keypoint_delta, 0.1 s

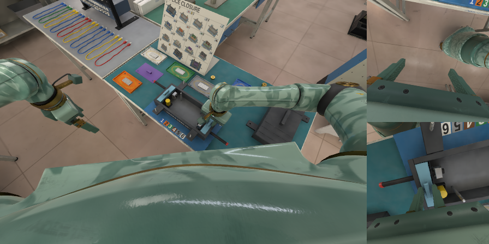R 130 536 236, -1 100 1, -78 -1 63, 22. L -363 415 193, 1 100 0, 72 -1 -69, 110. Base. Camera 615, 0 92 40, 100 0 0

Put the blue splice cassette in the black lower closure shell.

R500496500500501500500501500 L500500500 B500500500
